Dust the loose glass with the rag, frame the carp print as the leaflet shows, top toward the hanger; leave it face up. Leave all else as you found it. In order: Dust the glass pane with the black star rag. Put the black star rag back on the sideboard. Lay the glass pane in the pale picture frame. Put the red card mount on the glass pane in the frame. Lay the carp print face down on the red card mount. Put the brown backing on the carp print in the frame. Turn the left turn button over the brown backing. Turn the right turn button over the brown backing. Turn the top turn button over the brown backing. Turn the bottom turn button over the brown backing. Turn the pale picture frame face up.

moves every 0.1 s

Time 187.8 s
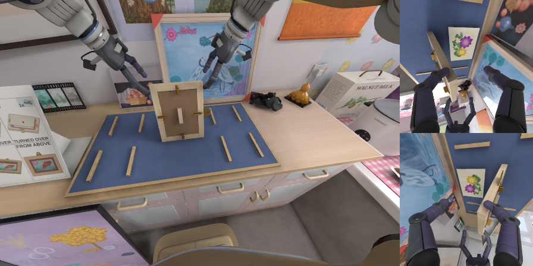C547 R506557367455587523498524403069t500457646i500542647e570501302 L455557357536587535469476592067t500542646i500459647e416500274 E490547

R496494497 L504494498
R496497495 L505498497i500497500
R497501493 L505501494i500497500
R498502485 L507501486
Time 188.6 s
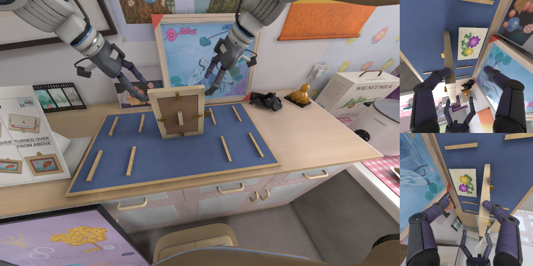C547 R508558355455586523498525403066t500457646i500540646e581500300 L457558346536587535469476592064t500542646i500461646e407496268 E490547

R503511460e524500494 L511511461i500491501
R502516461i500509501 L511515462
R502519462 L510518464i500491502
R501521465 L510522467i500492502
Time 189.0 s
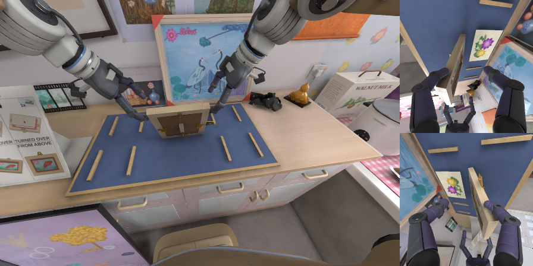C547 R511564340455586523498525403070t500457646i500543646e592500298 L459563331536587535469476592070t500542646i500456646e398496263 E490547

R501524466 L510525468
R500525467i500505501 L510525469i500498501
R500526469i500505501 L510526471e495506502
R499525476 L509525477i500500501
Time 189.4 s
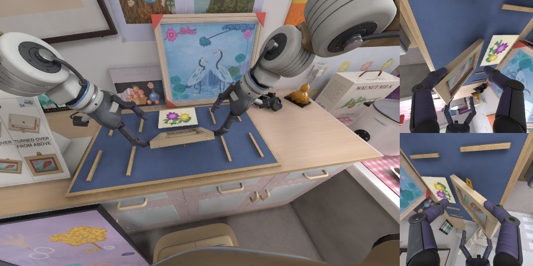C547 R513575328456587523498525403069t500457646i500542647e597504299 L462575318535587535470476592072t500542646i500454647e393499262 E490547

R498525481 L508526482i500501501
R497525486 L506524488
R497524490e495511508 L506524492i500502500
R496523492 L505523495
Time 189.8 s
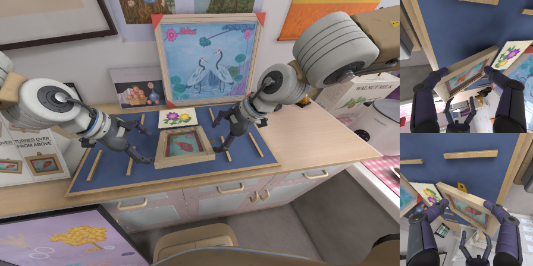C547 R514587322455587523498525403069t500457646i500542647e597509301 L463586313536587534470476592069t500542646i500456647e392503265 E490547

R496522494 L505523496i500501500
R496521496i500505500 L505521498
R496520497 L505520499i500499500
R496517497 L505517499
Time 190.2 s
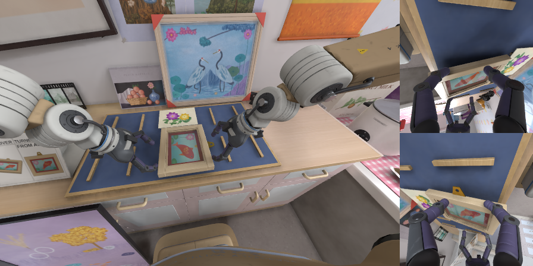C547 R514596321455587523499525403069t500457646i500543647e596514305 L463596311536587534470476592066t500542646i500459647e392509269 E490547

R497513497 L504513498e505509508
R498507497i500504500 L502507498i500497500
R500502498 L500502498
R504500499i500504500 L496499498i500496500
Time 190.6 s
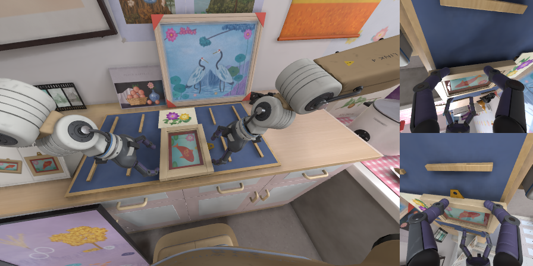C547 R514600321455586523498524403069t500457646i500543647e596517306 L463600311536587535469476592067t500542646i500459646e392511271 E490547

R508497500 L492496498
R511490501i500499500 L490490498500499500500i500499500
R510485501i500497500 L490485497i500501500
R506487500i500496500 L494488498
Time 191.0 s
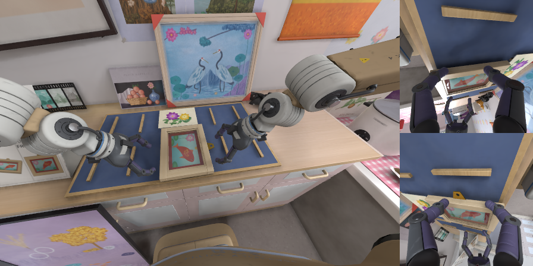C547 R518597321454586523497524403071t500457646i500545647e601517303 L459597310536586535468476592069t500543646i500456646e389510267 E490547

L498494499
Li500501500
hold
R503496499499499499500t500494500i500506500 L498497498t500506500i500494500
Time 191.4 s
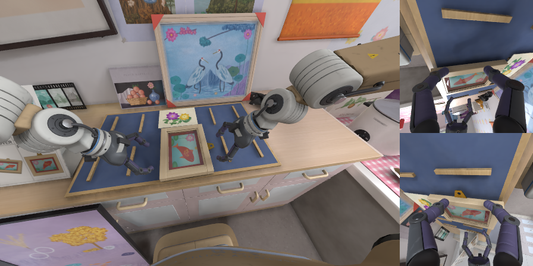C547 R518596321454586523497524403069t500457646i500542647e601516303 L458596310536586535468476592068t500542646i500457647e388510266 E490547

R514482500496498495500t500482500i500518500 L488486496496501502500t500518500i500482500
R526467502492497492500t500471500i500529500e510476482 L478475494492501504500t500530500i500472500
R531458502490497490500t500476499i500525499 L472468492490502505500t500525500i500476500
R533457502489496489500t500487499 L471467492490502505500t500512499i500486499
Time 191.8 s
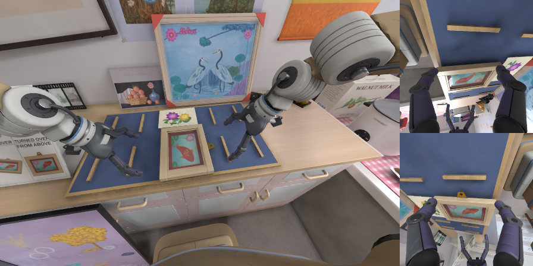C547 R528586322462592513502515401124t500429646i500570647e605508297 L451588308533591527470483594124t500571647i500431647e385505259 E490547

R531460502489496490500 L470467493489502505500t500503499
R527465502490497491500t500499500 L471468493489501505500t500501500e504483486
R518475501493498494500 L473470493490501505500t500501500e508482489
R509485499496499496500 L476472493491502505500
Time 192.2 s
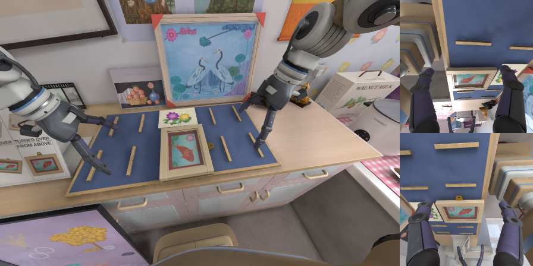C547 R539572323472596500508502400126t500425646i500574646e605501292 L439575305527595513473495596126t500575646i500426647e385498252 E490547

R504494499 L484481495494501503500
L492489497496501502500
hold
L499498499
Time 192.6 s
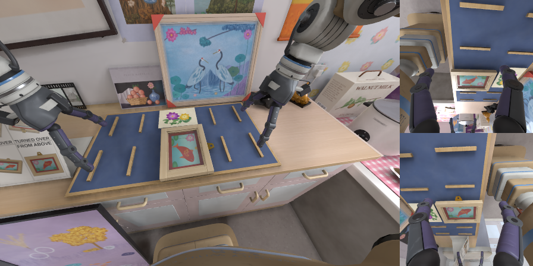C547 R540571323474597498508500400126t500425646i500574646e604500292 L434570304525597507475500597126t500575646i500426647e387495251 E490547

hold
hold
hold
hold
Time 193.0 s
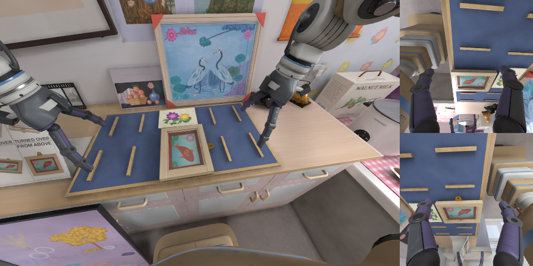C547 R540571323474597498508500400126t500425646i500574646e604500292 L434570304525597506475500597126t500575646i500426647e387495251 E490547

hold
hold
hold
hold
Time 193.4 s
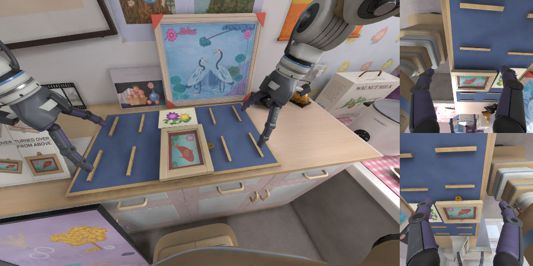C547 R540571323474597498508500400126t500425646i500574646e604500292 L434570304525597506475500597126t500575646i500426647e387495251 E490547

done
